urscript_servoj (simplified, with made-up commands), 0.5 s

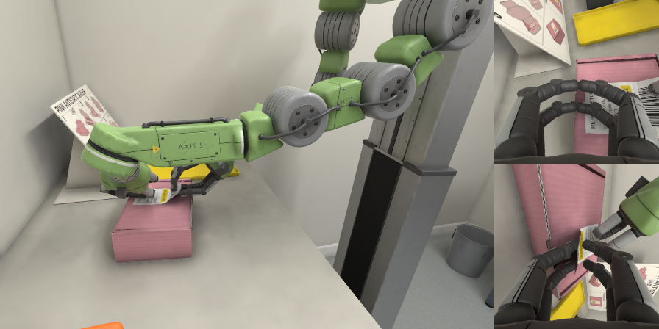R joints -45 -14 58 57 -13 -78 70, 559 95 97, 75 1 -66, 66 1 76, 4, tips 18 -4 147, 18 16 146, -18 18 148, -18 -7 145. L joints 6 38 23 25 81 -103 18, 677 77 90, 13 -74 -66, -98 -1 -17, 0, tips 19 9 130, 18 -4 130, -18 -6 130, -18 7 129. Torso joints 759. Base. Camera 515 687 410, -18 -91 -39, -98 17 7
right: servoj([-0.7839, -0.2457, 1.0205, 0.9955, -0.2233, -1.3641, 1.2214])
right: rq_move(246)
right: set_thumb([0.018, -0.004, 0.147])
right: set_index([0.018, 0.016, 0.146])
right: set_middle([-0.018, 0.018, 0.148])
right: set_ring([-0.018, -0.007, 0.145])
left: servoj([0.1132, 0.6558, 0.4099, 0.4416, 1.4096, -1.7951, 0.3170])
left: rq_move(255)
left: set_thumb([0.019, 0.009, 0.130])
left: set_index([0.018, -0.004, 0.130])
left: set_middle([-0.018, -0.006, 0.130])
left: set_ring([-0.018, 0.007, 0.129])
set_torso([0.759])
set_base([0.000, 0.000, 0.0000])

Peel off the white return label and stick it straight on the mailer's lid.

right: servoj([-0.7086, -0.1220, 1.1034, 0.8364, 0.1428, -1.6457, 1.1727])
right: rq_move(239)
right: set_index([0.018, 0.020, 0.146])
right: set_middle([-0.018, 0.023, 0.148])
right: set_ring([-0.018, -0.006, 0.145])
left: servoj([0.1159, 0.6565, 0.3947, 0.4407, 1.4135, -1.7850, 0.2934])
left: set_thumb([0.019, 0.007, 0.129])
left: set_index([0.018, -0.002, 0.129])
left: set_middle([-0.018, -0.004, 0.129])
left: set_ring([-0.018, 0.004, 0.129])
set_base([0.000, 0.000, -0.0001])
